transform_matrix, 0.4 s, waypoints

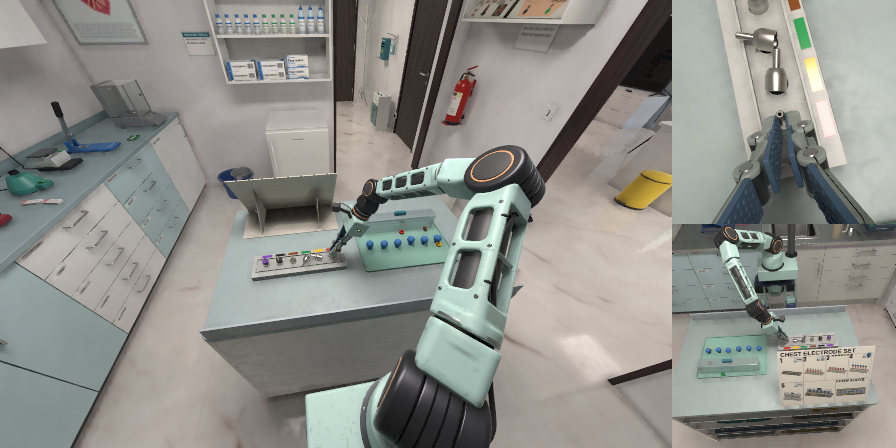R 552 41 929, 0 47 -88, 100 0 0, 7. Base. Camera 2 122 1572, 72 -12 -68, -16 -99 0
matrix: -0.001 1.000 0.002 0.552 0.880 -0.001 0.475 0.041 0.475 0.002 -0.880 0.929; gripper: 0.007
base: 0.000 0.000 0.000

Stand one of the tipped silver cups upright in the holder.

matrix: 0.001 1.000 -0.001 0.551 0.800 -0.001 0.601 0.035 0.601 -0.001 -0.800 0.920; gripper: 0.000
